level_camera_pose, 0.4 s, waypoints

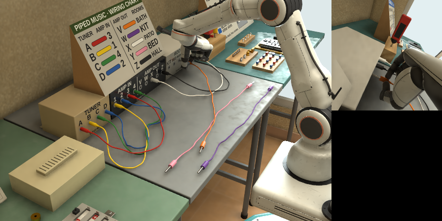R 105 757 1615, -9 96 25, 57 -16 81, 0, tips 24 51 155, 26 80 157, 9 64 89, -14 61 79, -31 59 72. Base. Camera 800, 0 52 85, 100 0 0
R526689654491596525557484581000t500500500i500500500m500500500r500500500l500500500 B500500500

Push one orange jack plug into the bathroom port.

R524689655491596525557484581000t501511496i502489495r499500500l500500501
